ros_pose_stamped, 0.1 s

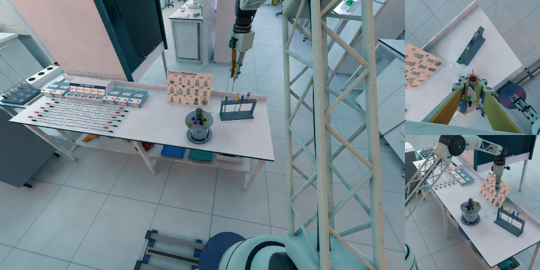R 967 183 460, 2 -1 -100, -73 -68 -1, 17. Base. Camera 55 224 945, 62 11 -78, 18 -98 0
pose: {position: {x: 0.9665, y: 0.1831, z: 0.4604}, orientation: {x: 0.917, y: -0.398, z: 0.011, w: 0.000}}
gripper: {position: 0.0169}
base: {forward: 0.0000, left: 0.0000, turn_left: 0.000}

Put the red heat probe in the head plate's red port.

pose: {position: {x: 0.9283, y: 0.2259, z: 0.4674}, orientation: {x: 0.929, y: -0.370, z: 0.001, w: 0.001}}
gripper: {position: 0.0000}
base: {forward: 0.0000, left: 0.0001, turn_left: 0.000}
